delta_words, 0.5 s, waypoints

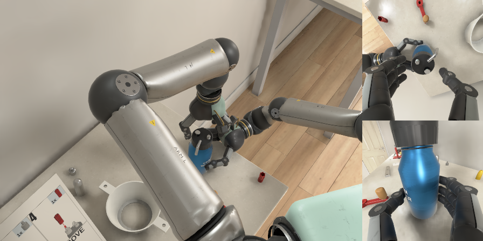R 107 1086 673, -83 10 -55, -55 0 83, 63, tips 0 -42 145, 23 38 146, 0 38 146, -23 38 147. L 102 946 666, 0 100 0, -94 0 -34, 71, tips 0 45 145, 23 -43 147, 0 -43 146, -23 -43 147. Base. Camera 1139, 3 80 59, 100 -4 0

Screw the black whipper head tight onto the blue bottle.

R right 0 close 15t500534491i500481496m500481496r500481497 L down 31 away 1 ccw 11 close 15t500492500i500508500m500509500r500508500 B500500500
